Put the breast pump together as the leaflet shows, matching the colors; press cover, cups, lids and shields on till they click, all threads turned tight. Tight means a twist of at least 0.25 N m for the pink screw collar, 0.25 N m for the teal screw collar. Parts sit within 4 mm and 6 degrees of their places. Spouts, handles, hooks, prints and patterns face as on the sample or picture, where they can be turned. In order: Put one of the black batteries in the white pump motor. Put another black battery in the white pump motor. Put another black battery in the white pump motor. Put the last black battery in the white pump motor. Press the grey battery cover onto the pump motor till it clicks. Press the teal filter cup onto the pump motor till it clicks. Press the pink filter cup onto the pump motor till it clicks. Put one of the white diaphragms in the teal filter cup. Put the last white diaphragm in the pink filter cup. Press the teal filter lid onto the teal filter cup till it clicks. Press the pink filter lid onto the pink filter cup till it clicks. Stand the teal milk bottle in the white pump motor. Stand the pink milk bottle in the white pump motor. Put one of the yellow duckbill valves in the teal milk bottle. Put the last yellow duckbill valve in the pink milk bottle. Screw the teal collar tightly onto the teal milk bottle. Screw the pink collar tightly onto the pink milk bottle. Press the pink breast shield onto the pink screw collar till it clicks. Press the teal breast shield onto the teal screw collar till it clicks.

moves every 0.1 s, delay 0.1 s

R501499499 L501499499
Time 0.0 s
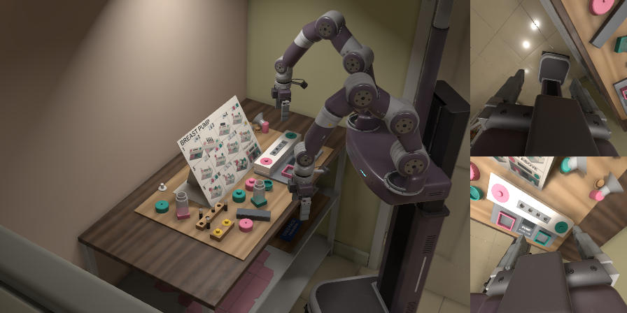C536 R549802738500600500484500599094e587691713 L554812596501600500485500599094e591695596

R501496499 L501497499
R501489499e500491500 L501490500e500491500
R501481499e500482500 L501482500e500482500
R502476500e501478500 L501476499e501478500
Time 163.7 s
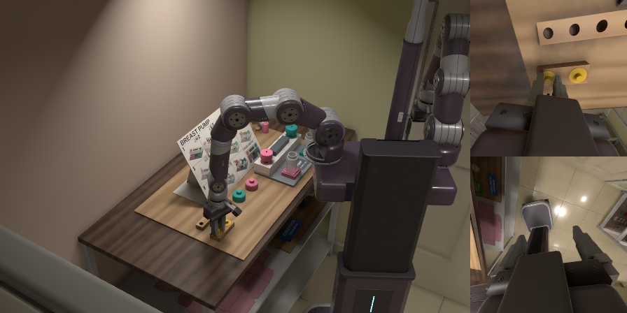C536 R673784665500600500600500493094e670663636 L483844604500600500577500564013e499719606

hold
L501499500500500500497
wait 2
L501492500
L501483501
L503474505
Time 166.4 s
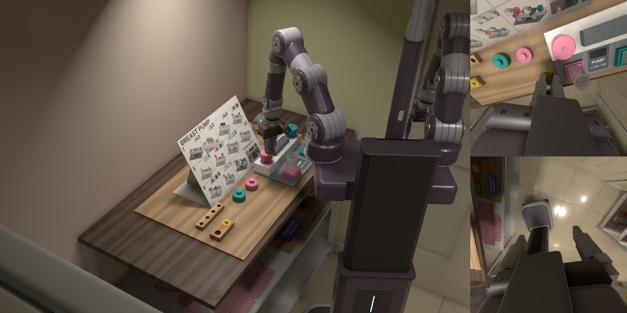C536 R673784665500600500600500493094e670663636 L538812690499600500589501547013e547688671

L538493537500504499500
L539495537500504499500
L539497536501503499500
L540499535501503499500
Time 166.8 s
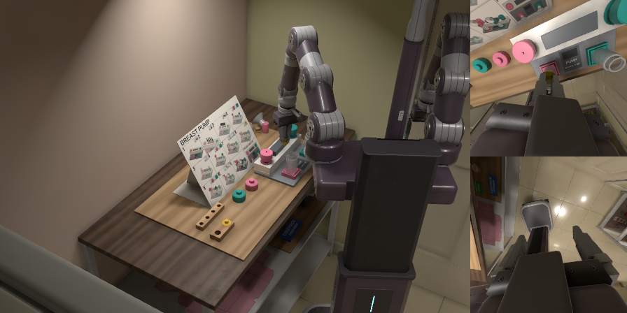C536 R673784665500600500600500493094e670663636 L554810706499600499591501542013e560690677

L541499535501504500500
L541500534501504500500
L541500532500503499500
L537501528500503499500
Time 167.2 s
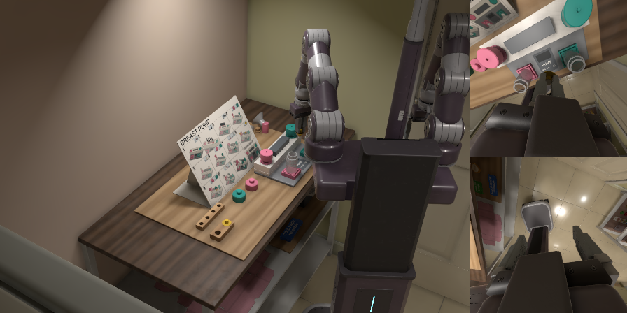C536 R673784665500600500600500493094e670663636 L572810721499600499593501537013e573695682

L531502523501503499500
L521505515
L512507508
L505504503
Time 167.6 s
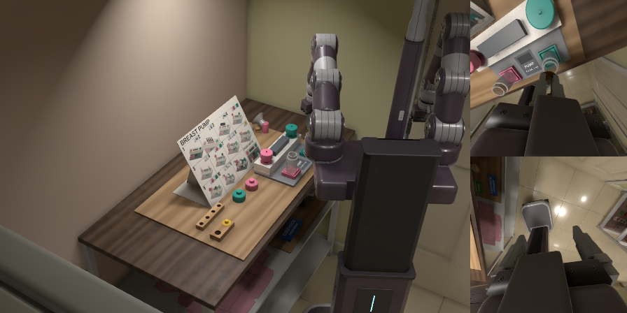C536 R673784665500600500600500493094e670663636 L582813728499600499594501535013e578701685

hold
hold
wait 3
L499499499
hold
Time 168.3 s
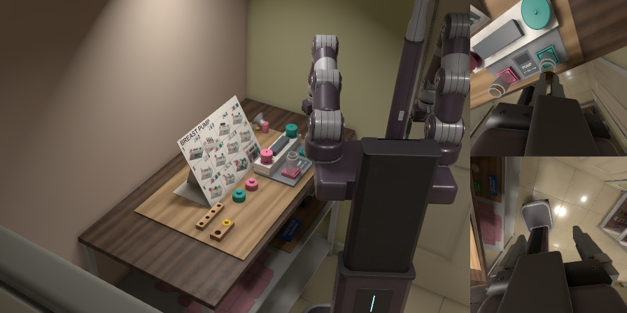C536 R673784665500600500600500493094e670663636 L582813729500600500594500535013e579701685

hold
hold
L500500499
L499502500
L498504501499500500500
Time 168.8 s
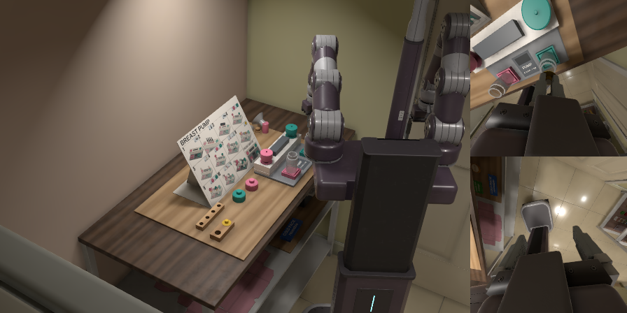C536 R673784665500600500600500493094e670663636 L582814729500600500594500535013e578701685

L497504501
L498505500
L499505499
L499504499
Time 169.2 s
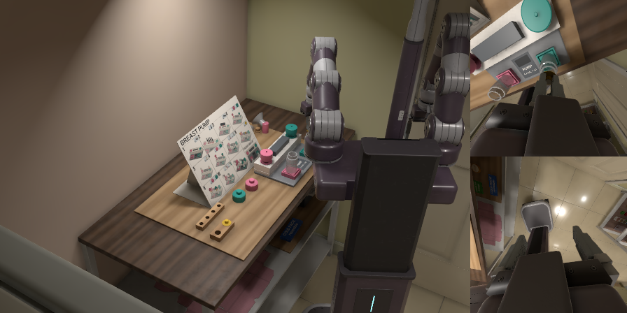C536 R673784665500600500600500493094e670663636 L581816729500600499594501535013e578704686

L499504499
L500505499
L500505499
L500505499
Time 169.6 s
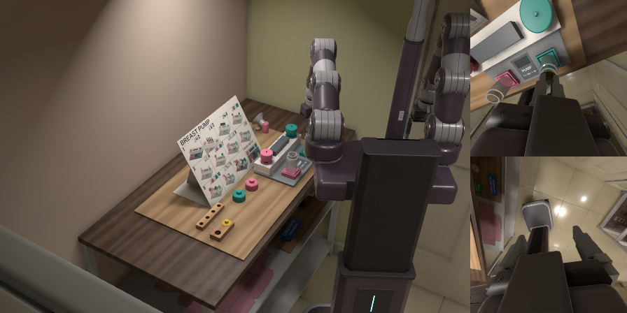C536 R673784665500600500600500493094e670663636 L581818729500600499594501535013e578706687

L500505499
L500504498
L500504498
L500503499
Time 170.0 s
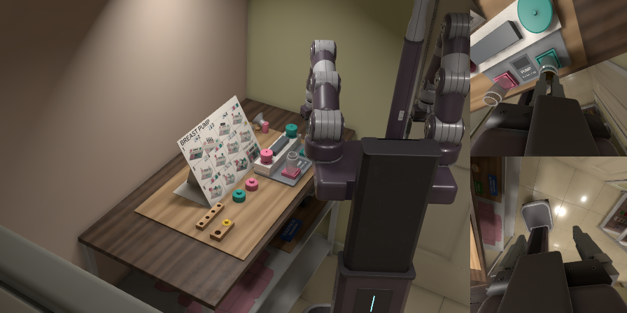C536 R673784665500600500600500493094e670663636 L581821729500600499594501535013e578707688

hold
L500501499
hold
hold
L500499499
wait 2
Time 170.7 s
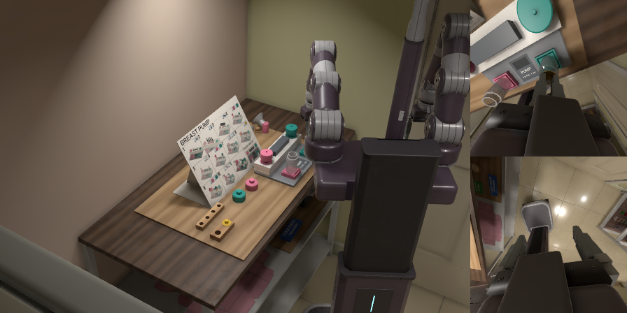C536 R673784665500600500600500493094e670663636 L581821729500600499594501535013e578707688

hold
L500499499500500500510
hold
hold
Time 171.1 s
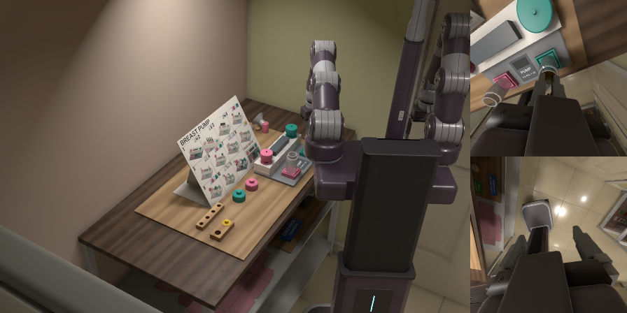C536 R673784665500600500600500493094e670663636 L581821729500600499594501535023e578707688

hold
L500497499
L499490499
L495484496
L485482488
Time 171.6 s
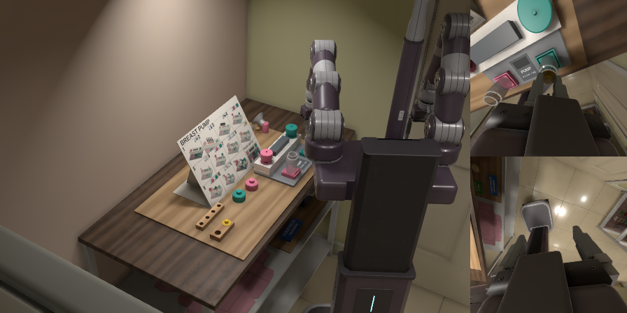C536 R673784665500600500600500493094e670663636 L581818729500600499594501535023e577704687

L474486479500499499500
L464494472500498499500
L458500468
L457502466500498501500
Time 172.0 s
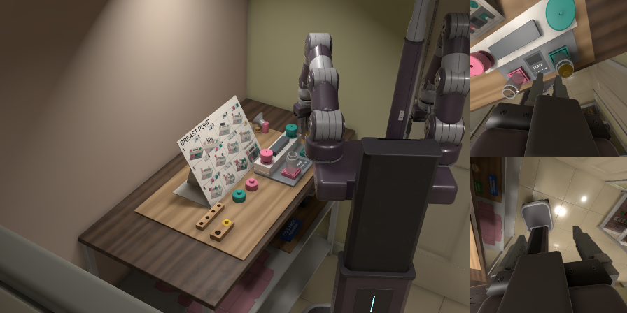C536 R673784665500600500600500493094e670663636 L568814720501600499593499536023e568697682

L458503465
L459504464500498500500
L460505462499498500500
L461505461499498501500
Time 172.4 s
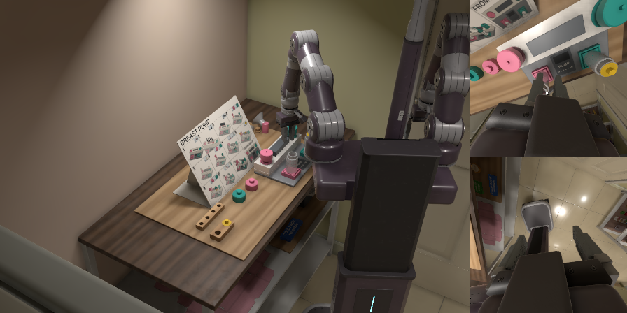C536 R673784665500600500600500493094e670663636 L548816703502600499592499539023e554694678

L461506461500498501500
L463507459
L464508458500499501500
L465509458500498501500
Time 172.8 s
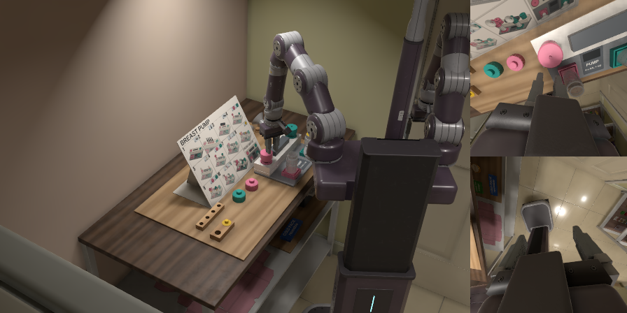C536 R673784665500600500600500493094e670663636 L533819688501600500591499541023e539694671

L467509457500498501500
L467509456500498501500
L469510455499498501500
L471510454500498500500
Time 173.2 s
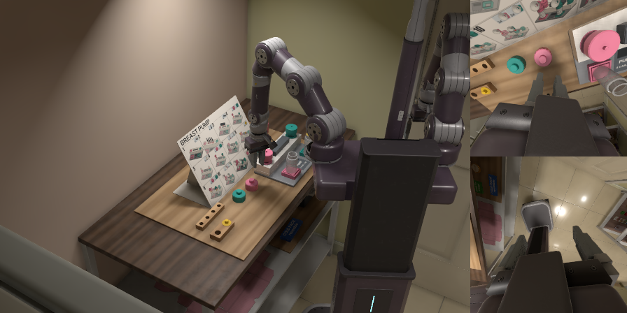C536 R673784665500600500600500493094e670663636 L518823670501600500590499544023e524697660

Re500500501 L471510453500498500500e471510464
Re500499501 L472510453e476511459
L473509452501498500500e478511458
Re500501500 L474509452e481510457
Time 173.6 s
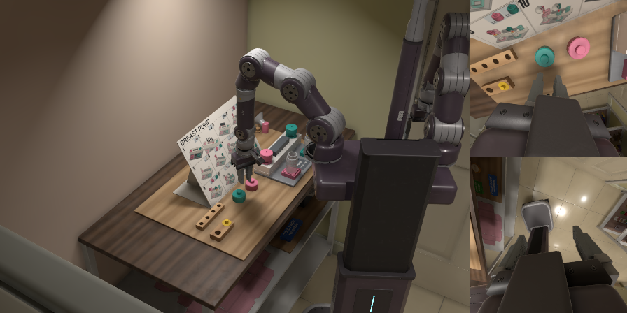C536 R673784665500600500600500493094e670663636 L504828648501600500588499547023e512701644

L475509452500498501500e482511457
L476508451500498501500e483509456
L478509452e487511458
Re500501498 L481509458500499500500e492511463
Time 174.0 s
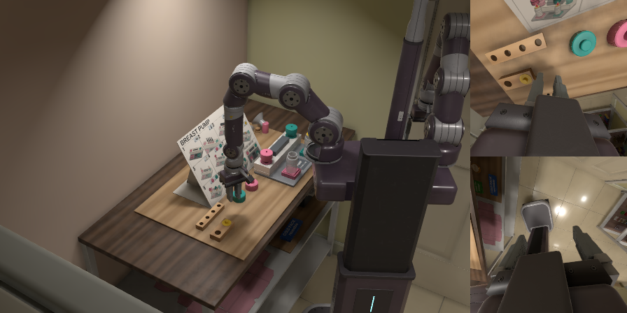C536 R673784665500600500600500493094e670663636 L495832629501600500587500549023e504706625

Re500500500 L485508467e495511471
L490508479500499501500
L495508489
hold
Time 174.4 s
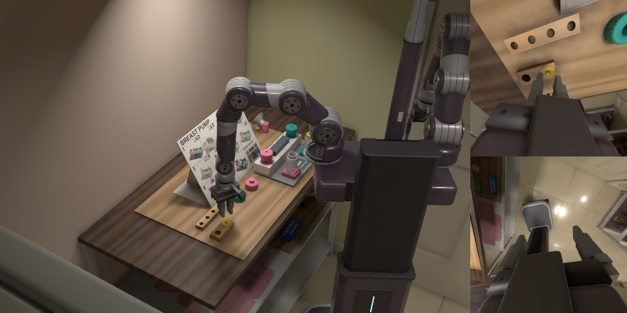C536 R673784665500600500600500493094e670663636 L490836617500600500587500550023e502710616

L500500499
hold
hold
hold
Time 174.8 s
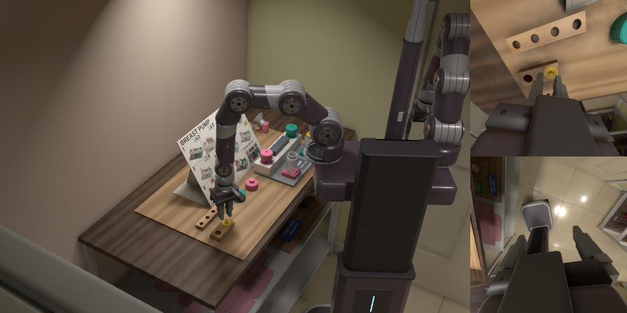C536 R673784665500600500600500493094e670663636 L490837617500600500586500550023e502711616

hold
hold
hold
L504503501
L506508501
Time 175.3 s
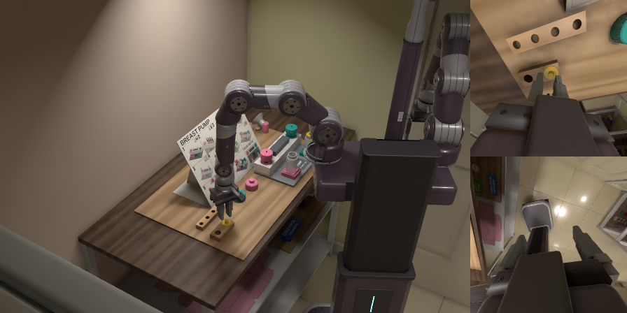C536 R673784665500600500600500493094e670663636 L490838617500600500587500550023e502711616

L505512501500499500500
L504513501
Re500500501 L502511501e501512500
L501508500e502508499
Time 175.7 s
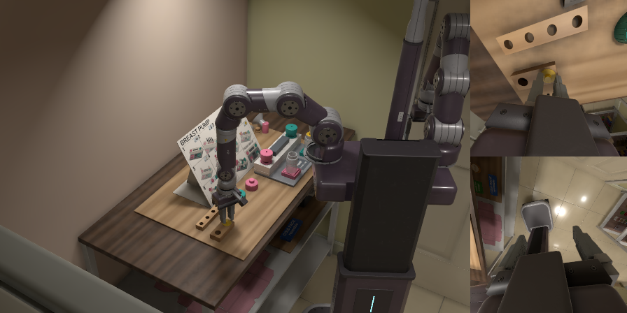C536 R673784665500600500600500493094e670663636 L491843617501600500586500551023e501717617

Le501504499
hold
L501499500
L501499500500500500488
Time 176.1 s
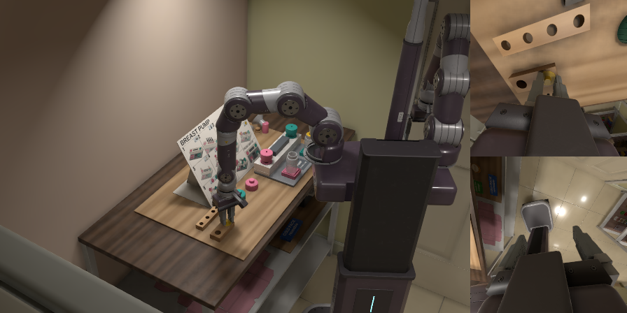C536 R673784665500600500600500493094e670663635 L491844617500600500586500551023e501718617

hold
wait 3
L501499500500500500497
hold
hold
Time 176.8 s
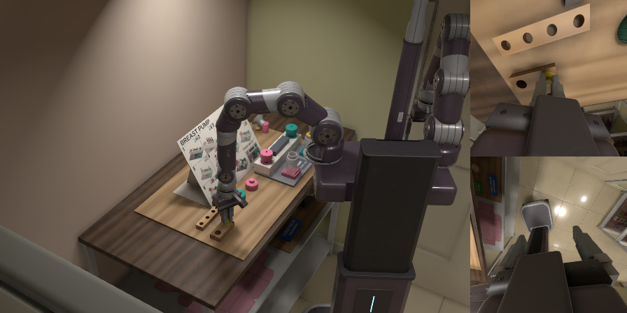C536 R673784665500600500600500493094e670663636 L491844617500600500586500551013e501718617

L501492500
L501483501
L503476506
L506473515
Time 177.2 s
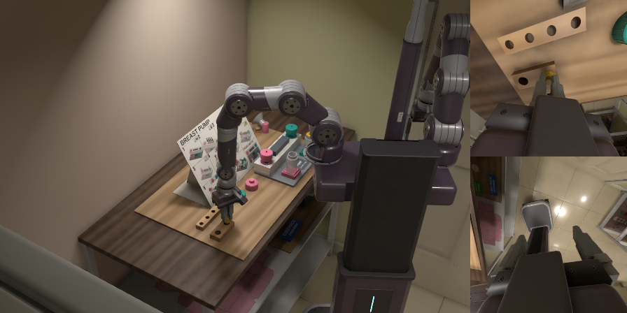C536 R673784665500600500600500493094e670663636 L492838618500600500586500551013e503712618

L511476530
L516482542
L520486547
Re500501500 L523486548e514486541
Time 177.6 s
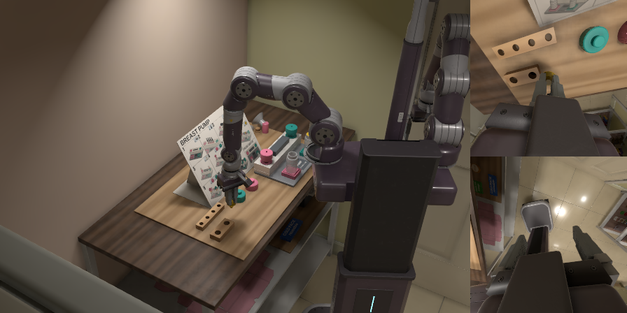C536 R673784665500600500600500493094e670663635 L498830634500600500586500551013e509703631

L525486547501500500500e517486539
Re500501500 L527486545e520487539
L529486544e525487536
Re500500499 L530485543e528487535
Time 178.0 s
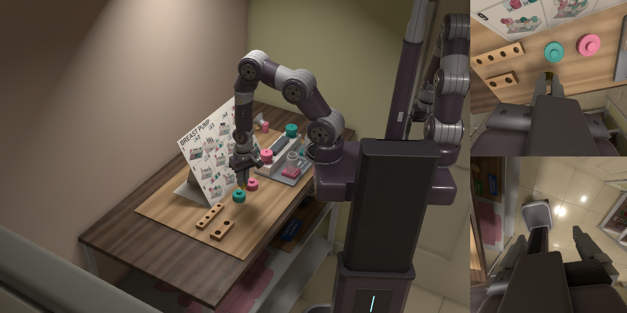C536 R673784665500600500600500493094e670663635 L510824654500600500586500551013e518697649

L532484542500500499500e531486532
Re500499501 L534485540e533487530
L535485539
L537484537
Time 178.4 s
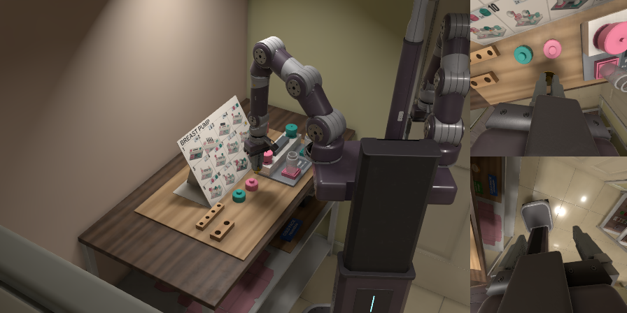C536 R673784665500600500600500493094e670663636 L525818671500600500586500551013e532692662

L540484534
L542485533
L544486530500501499500
L544487528
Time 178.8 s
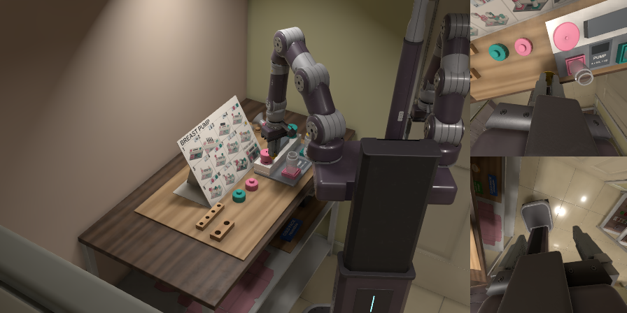C536 R673784665500600500600500493094e670663636 L545811686500600499586501550013e549687669

L540492524500500499500
L535498519
L524504512
L514507507500500500500
